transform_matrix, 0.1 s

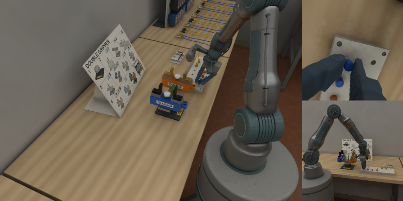R 393 -326 918, 25 6 -97, 94 21 26, 14. Base. Camera 10 661 1695, 42 -61 -67, -81 -59 3
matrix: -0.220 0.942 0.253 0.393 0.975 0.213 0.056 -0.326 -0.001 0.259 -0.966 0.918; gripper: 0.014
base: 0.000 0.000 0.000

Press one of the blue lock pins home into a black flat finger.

matrix: -0.247 0.937 0.246 0.394 0.969 0.240 0.061 -0.323 -0.002 0.254 -0.967 0.956; gripper: 0.008
